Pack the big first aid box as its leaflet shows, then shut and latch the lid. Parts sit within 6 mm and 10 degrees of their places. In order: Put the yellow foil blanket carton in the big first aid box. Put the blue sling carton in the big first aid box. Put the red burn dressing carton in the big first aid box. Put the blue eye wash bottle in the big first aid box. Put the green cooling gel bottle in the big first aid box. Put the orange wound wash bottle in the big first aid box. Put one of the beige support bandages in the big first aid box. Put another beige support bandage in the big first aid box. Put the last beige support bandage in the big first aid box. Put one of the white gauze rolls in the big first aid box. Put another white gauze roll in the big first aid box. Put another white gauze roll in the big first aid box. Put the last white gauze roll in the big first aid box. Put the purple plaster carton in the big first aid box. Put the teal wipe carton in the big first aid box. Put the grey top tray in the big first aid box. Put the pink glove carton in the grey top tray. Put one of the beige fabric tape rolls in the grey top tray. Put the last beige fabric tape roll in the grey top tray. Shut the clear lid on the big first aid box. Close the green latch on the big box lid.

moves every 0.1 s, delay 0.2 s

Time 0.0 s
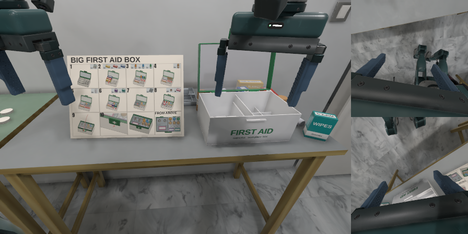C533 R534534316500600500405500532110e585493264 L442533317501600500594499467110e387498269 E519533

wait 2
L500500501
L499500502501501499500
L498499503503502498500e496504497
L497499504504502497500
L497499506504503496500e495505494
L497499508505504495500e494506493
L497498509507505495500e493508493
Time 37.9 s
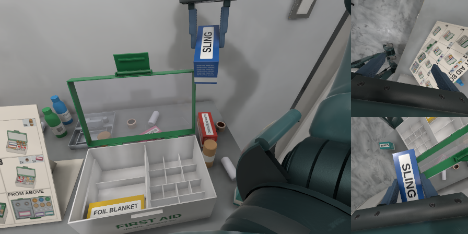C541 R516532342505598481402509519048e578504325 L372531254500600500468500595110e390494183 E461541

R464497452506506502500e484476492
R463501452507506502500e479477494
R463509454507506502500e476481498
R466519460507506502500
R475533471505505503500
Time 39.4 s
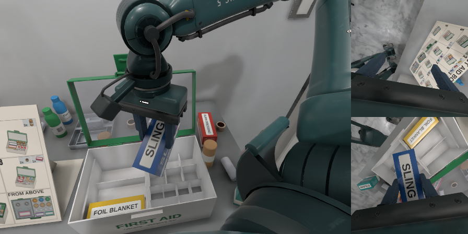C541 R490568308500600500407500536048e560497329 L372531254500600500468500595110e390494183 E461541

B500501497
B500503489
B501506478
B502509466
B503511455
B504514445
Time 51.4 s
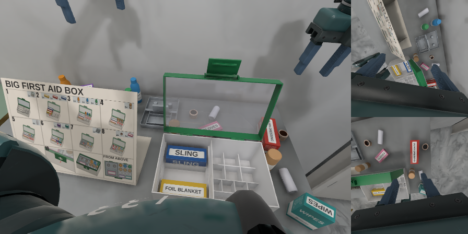C547 R583558340495600502600505492053e599498263 L459529352500600500566500575110e406492302 E521547

R505556507500507498500e504526511
R501561502
R500562500e509532507
R500561500e508535507
R500561500e503533508
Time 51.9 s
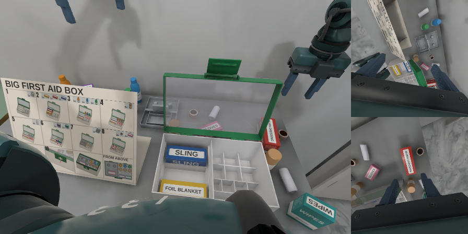C547 R587584345500600500597500475053e598512272 L459529352500600500566500575110e406492302 E521547

R500554500
R500541500
R500527500
hold
R500502500
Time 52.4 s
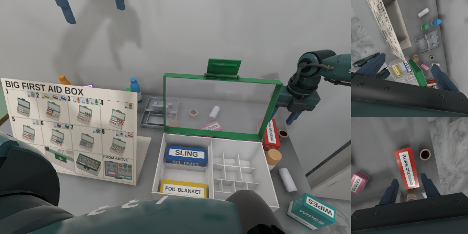C547 R587611345500600500597500475053e599528276 L459529352500600500566500575110e406492302 E521547

hold
hold
R499514501500500499515
R497528502
R497533502
R499527501
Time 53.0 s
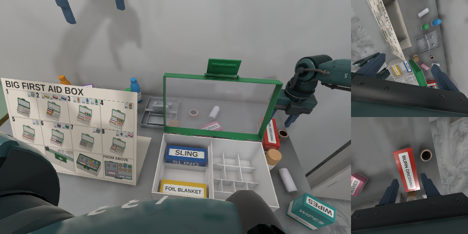C547 R587615345500600500597500475053e599531277 L459529352500600500566500575110e406492302 E521547

R500516500
hold
hold
hold
R500500500500499500495 L500500500500500500495
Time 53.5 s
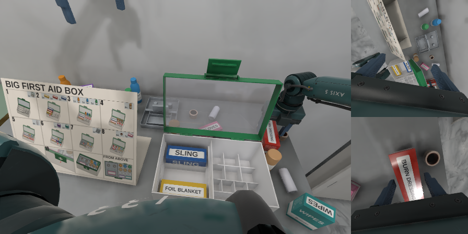C547 R586626346500600500597500475068e596538279 L459529352500600500566500575110e406492302 E521547

hold
L500500500500500500495
R500500500500501500495 L500500500500500500495
L500500500500500500495
R500500500500500500495 L500500500500500500495
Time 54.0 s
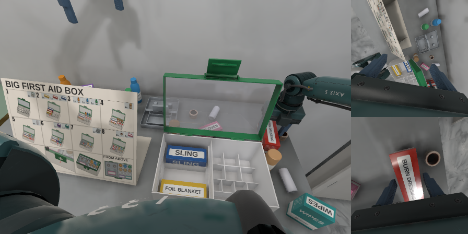C547 R586626346500600500597500476059e596538279 L459529352500600500566500575100e406492302 E521547

L500500500500500500495
R500500500500500500495 L500500500500500500495
L500500500500500500495
R500500500500500500495 L500500500500500500495
L500500500500500500495
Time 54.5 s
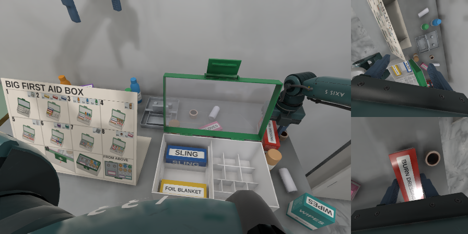C547 R586626346500600500597500475050e596538279 L459529352500600500566500575087e406492302 E521547

R500500500500500500495 L500500500500500500495
L500500500500500500495
L500500500500500500495
L500500500500500500495
L500500500500500500495
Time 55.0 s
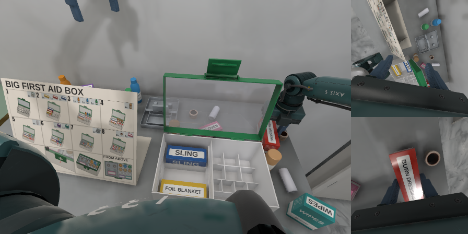C547 R586626346500600500597500475048e596538279 L459529352500600500566500575075e406492302 E521547

L500500500500500500495
L500500500500500500495
L500500500500500500495
L500500500500500500495
L500500500500500500495
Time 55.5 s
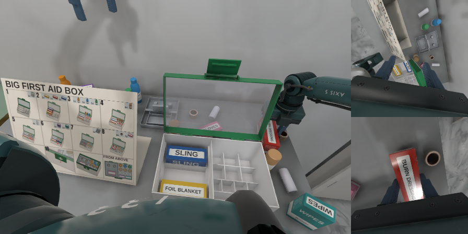C547 R586626346500600500597500475048e596538279 L459529352500600500566500575062e406492302 E521547

L500500500500500500495
L500500500500500500495
L500500500500500500495
L500500500500500500495
L500500500500500500495
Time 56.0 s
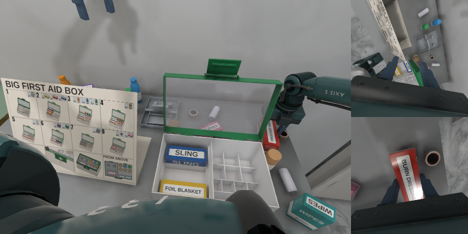C547 R586626346500600500597500475048e596538279 L459529352500600500566500575050e406492302 E521547

L500500500500500500495
hold
R500493500 L500506504e499506504
R500481500 L499516512501502501500e499513511
R500466500 L497529522502503501500
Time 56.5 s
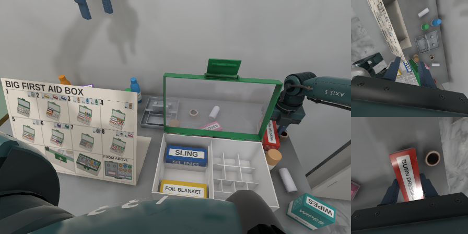C547 R586626346500600500597500475048e596538279 L459529353500600500566500575042e406492302 E521547

R500454500 L496538529503505502500
R500446500 L497543532503506502500e503522518
R500441500 L497545534504506503500e504526520
R500440500 L496546535505506503500e505526519
R500439500499500501500 L496546535505507503500
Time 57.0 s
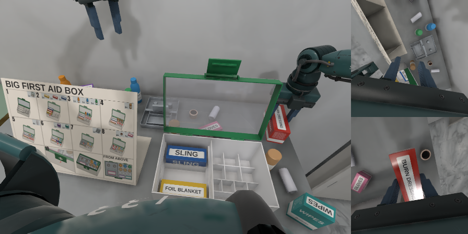C547 R586604346501600501597500476048e599527276 L458547366498600504571499570042e407500309 E521547

R500439500 L497545535505507503500
R500439500 L497545535505508504500
R499439500e490473496 L497546535505508504500e514523517
R499439500 L496545535505507504500
R496442495500495500500 L496545535504507504500
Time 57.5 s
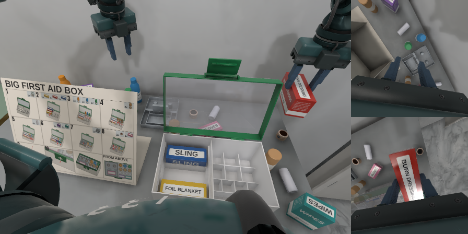C547 R586572346500600500597500476048e598512272 L456571384492599512580499561042e412511318 E521547

R491451484500486500500 L497544535504507504500
R485463473500480500500 L498538530504506503500
R478471464499477500500 L498530524503504502500
R472479459499476500500 L499518516502503501500
R468487458499475500500e513485474 L500508507
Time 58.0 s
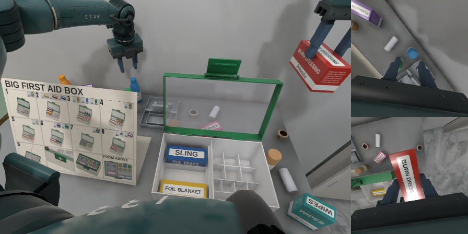C547 R582547338500600501600500497048e597500266 L454593401488597519586500551042e422524327 E521547

R465495460499475501500e510488479
R462502463499474501500 L500499500
R459509467499474500500
R458516472500474500500
R457522478500474500500
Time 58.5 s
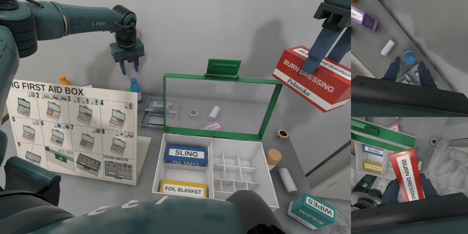C547 R564543317500600500591500542048e603493254 L454597404488597521587500550042e425527328 E521547

R457528484499475501500
R457533489499475501500
R457537494500476500500e482508524
R458539497500478500500e478510527
R459541500500479500500e476514529
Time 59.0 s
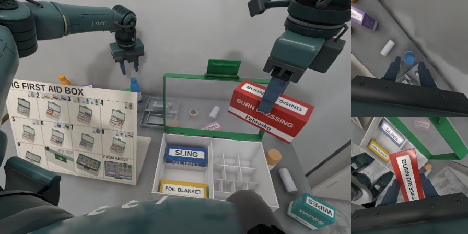C547 R542556308500600500563499578048e600495259 L454597404488597521587500550042e425527328 E521547

R461541501500480501500e474517529
R461542502500481500500
R461541501500482500500
R460540499500483500500
R464535496500486500500
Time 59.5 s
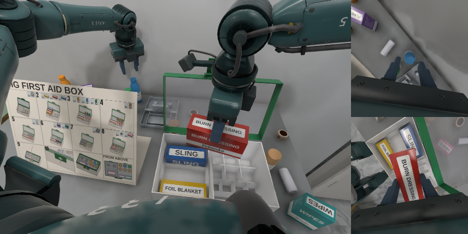C547 R521577308501600500531500595048e587502274 L454597404488597521587500550042e425527328 E521547

R471526494501490501500
R481516494501494501500
R492506497500497500500
R498501499
hold
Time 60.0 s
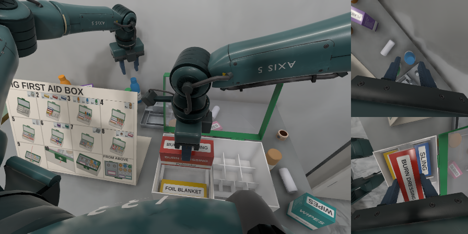C547 R506591306500600501511499599048e573511284 L454597404488597521587500550042e425527328 E521547

hold
R500513501500500501500 L503514501
R501526502501500501500 L506528501
R501534502 L505533501
R500534502 L502526501501500500500
R500530501 L500515500
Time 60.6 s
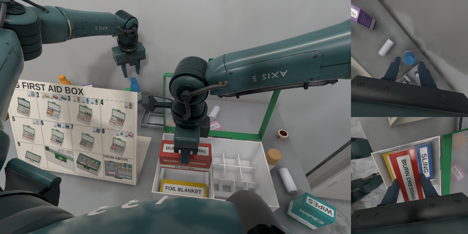C547 R506597307500600501511499599048e572514285 L455602404488597520587500550042e427530329 E521547

R501524502e495511504
R501514506e497506502
R501507509e499504501
R501502507
R501502502
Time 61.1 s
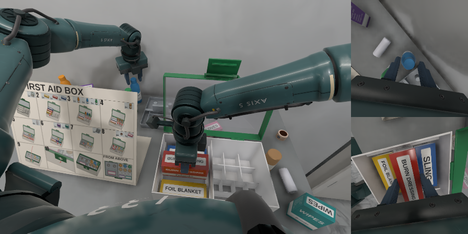C547 R506611308499600501511499599048e570521287 L456610404488597521587500550042e428533330 E521547

R499503495
R499507490
R499514491
R500521496
R500521500
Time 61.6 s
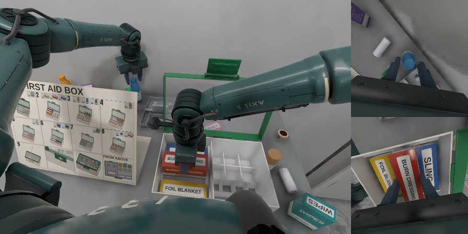C547 R506613308499600501511499599048e569522288 L456609404488597521587500550042e428533330 E521547

R500518501
R500514500
R500511500
R500506500
hold
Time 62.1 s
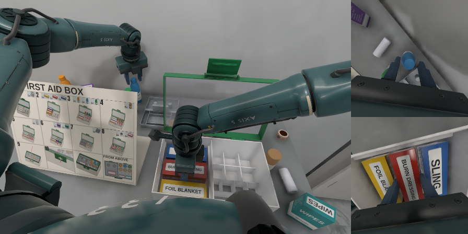C547 R506622307499600501511499599048e568528289 L456609404488597521587500550042e428533330 E521547

hold
R500500500500500500510 L500500500500500500495
R500500500500500500505
L500500500500500500495
hold
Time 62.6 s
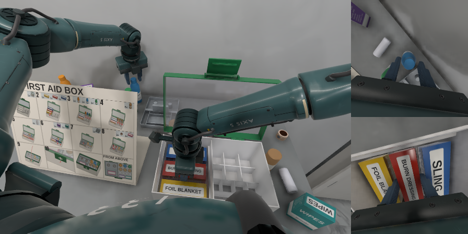C547 R506624307499600501511499599048e567529289 L456609404488597521587500550037e428533330 E521547

L500500500500500500495
hold
L500500500500500500495
hold
L500500500500500500495
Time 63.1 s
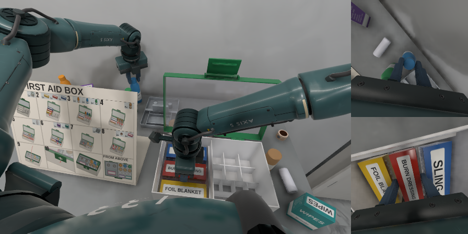C547 R506624307499600501511499599053e567529289 L456609404488597521587500550027e428533330 E521547

hold
R500498500 L500498500
R500491500 L500487500
R500481500 L500473500
R500469500 L501458500
R500459500 L501447500e498473496
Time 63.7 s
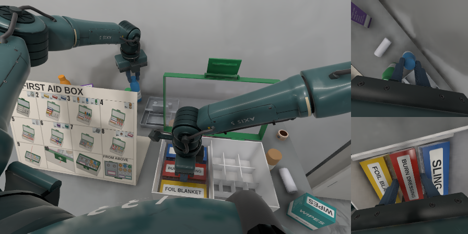C547 R506621307499600501511499599053e568528289 L456606404488597521587500550025e427532329 E521547

R500453499 L500440500
R502449499500501500500 L500438499
R515451499499505500500 L501438497
R531458499499509500500e531473481 L504440492
R547472499499511500500e541479477 L512446481500502500500
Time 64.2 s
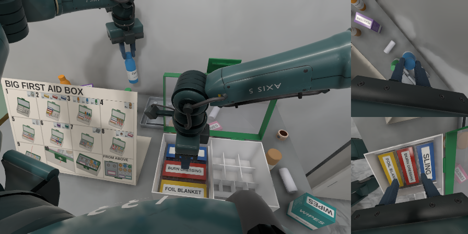C547 R507598307499600502512498599053e572516286 L456577404488597521587500550025e426520327 E521547

R557485498500511500500 L518451468500503500500
R563496497499510500500 L522458460500503500500
R564501498499509500500 L525462457499502500500
R563504498499508499500 L527466457499502500500
R563506498500508499500e539504466 L529468455499502500500
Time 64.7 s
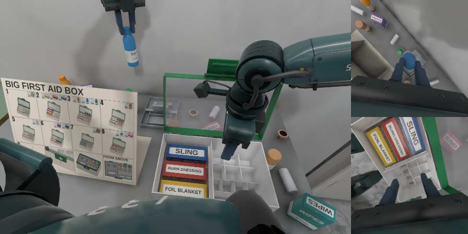C547 R534588306499600501530500595053e594508273 L463552390489597522589499546025e422507321 E521547

R562508497500508499500e535506466 L532471454500503500500
R563509498500507500500e532509465 L534473454500503500500
R563510498499507500500 L537476454499503500500e511480491
R561510498499506499500 L538480454499502499500e515480492
R560511498500505499500 L541484455500503499500e519481493
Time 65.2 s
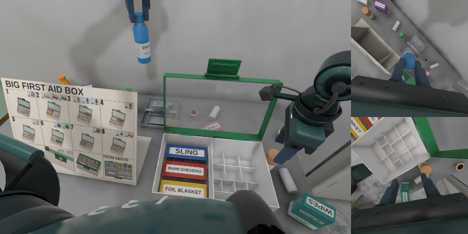C547 R567592305499600500543500590053e614511255 L479535366490597523591500542025e421497316 E521547

R558511498500505499500 L542488455500503500500
R548509498500504499500 L545492457499503500500
R536507499500503499500 L546497458499503500500
R519504500e506509492 L548503460500504500500e535487496
R507501500 L549509463500504499500e538489495
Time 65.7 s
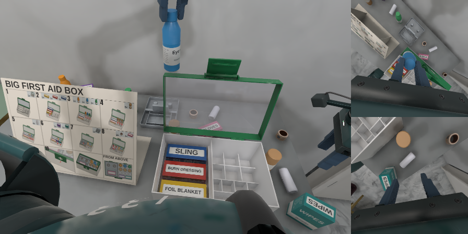C547 R595597304500600500551500586053e624518240 L501529342491597522593500537025e432488312 E521547

R501500500500500500500 L550516467500504499500e541494497
L549523472500504500500e543500499
L549531477500504500500e545505500
L547536481500504499500e544510501
L543543486500504499500e542515503
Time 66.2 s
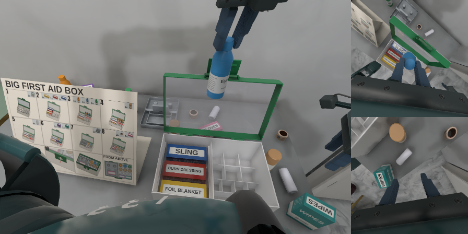C547 R598598303500600500552500586053e626520238 L526536325492597523595501530025e453484311 E521547

L537547492500504499500e537518504
L526554497500504500500
L515556500501503500500
L506549501
L501535500
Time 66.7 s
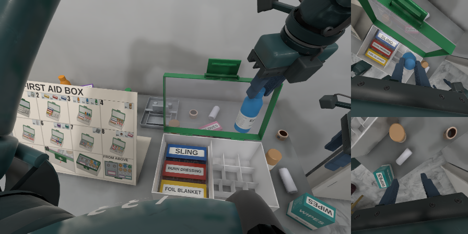C547 R598598304500600500552500586053e626520238 L545561319494597523597501524025e473492312 E521547

L499518500
L499507500
hold
hold
L503509499499501500500
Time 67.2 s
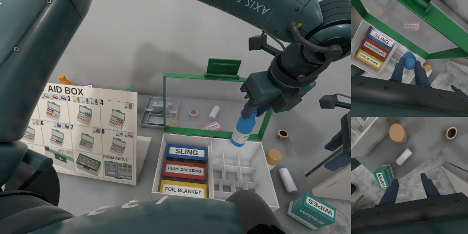C547 R598598304500600500552500586053e626520238 L545574319494597524597500523025e477498315 E521547

L505520497
L504533497e511513502
L501539499e511515503
L500540500e510518504
L500537500e509518504
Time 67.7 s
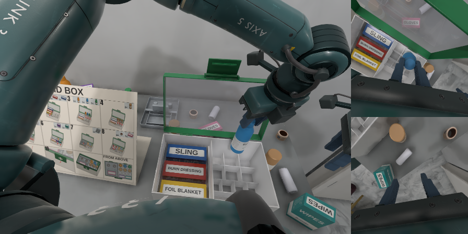C547 R598598304500600500552500586053e626520238 L547584318494597523597500523025e480502316 E521547

L500531500e508515503
L500525500e507512502
L500521499
L500520500
L500519500
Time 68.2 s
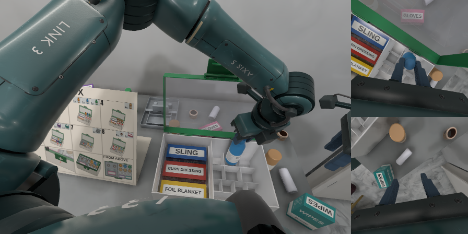C547 R598598304500600500552500586053e626520238 L547600318494597523597500523025e485511317 E521547

L500517500
L500510500
L500503500
hold
hold
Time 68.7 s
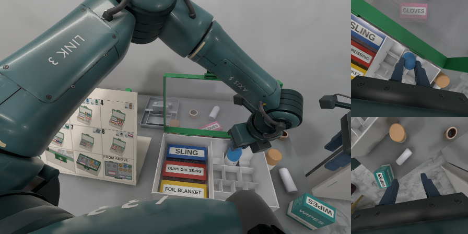C547 R598598304500600500552500586053e626520238 L547609318494597523597500523025e487516318 E521547

L500502500500500500510
L500502500500500500507
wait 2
L500495499
L501486497
L501476496
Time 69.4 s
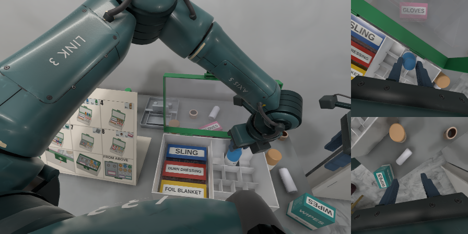C547 R598598304500600500552500586053e626520238 L547609318494597523597500523032e488516318 E521547

L500467497
L493459498500499500500
L482452499499497500500
L471449500499496500500e465466498
L465450502500496500500
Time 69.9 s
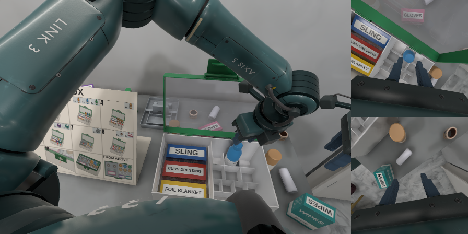C547 R598598304500600500552500586053e626520238 L546596317494597523597500523032e483508317 E521547

L461453505500496500500
L457457508499496501500
L453461513499496501500
L450466517500496501500
L449471522500496501500e445492495
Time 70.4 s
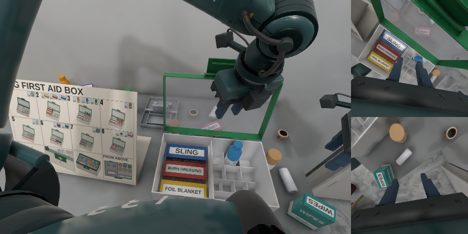C547 R598598304500600500552500586053e626520238 L528570319494597523596499530032e461492316 E521547

L448477526500496501500e446498494
L448483530500496501500e448505495
L449490533499496501500e452511495
L450496537499496501500e456514495
L451501539500497501500e461517496
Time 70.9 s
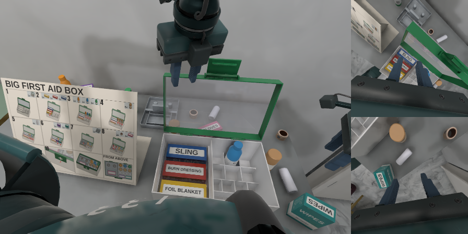C547 R598598304500600500552500586053e626520238 L502556331492597523593500536032e432490314 E521547

L454506541501497500500e467519497
L456512542501496500500e473520499
L459517543500496501500e479519500
L461520544500497501500e484523504
L464525544501497501500e487528507
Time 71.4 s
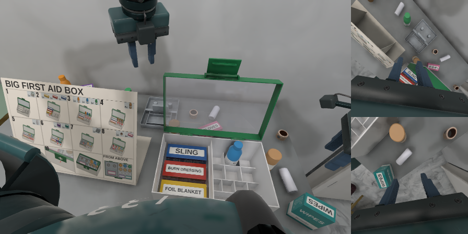C547 R598598304500600500552500586053e626520238 L478557351491597522591499542032e413500313 E521547

L466529543501497501500
L469533542501497500500
R500500500 L473536541501497500500
L479542534501497500500e503525511
L487550523
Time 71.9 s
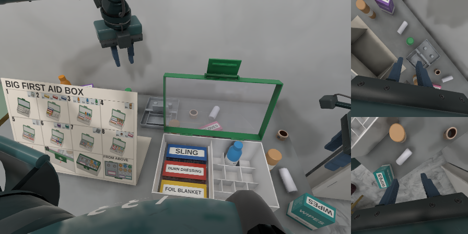C547 R598598303500600500552500586053e626520238 L461569372489597521589500546032e407512316 E521547

L493550513501499500500
L498541506
L501526501
L502512500500500500500
hold
